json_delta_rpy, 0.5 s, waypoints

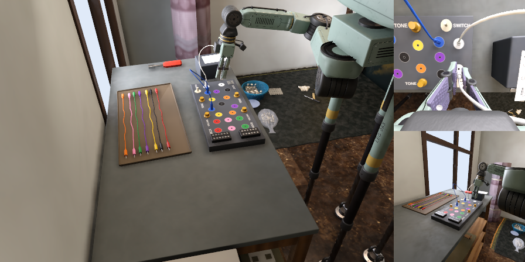R 515 -380 82, 18 0 -98, -1 -100 0, 10. Base. Camera 782 781 728, -10 -77 -63, -98 17 -5

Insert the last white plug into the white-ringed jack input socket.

{"arm": {"position": {"x": 2.5, "y": 0.6, "z": -10.4}, "rotation": {"roll": 0.9, "pitch": 2.6, "yaw": 0.5}, "grip": 0.04}}
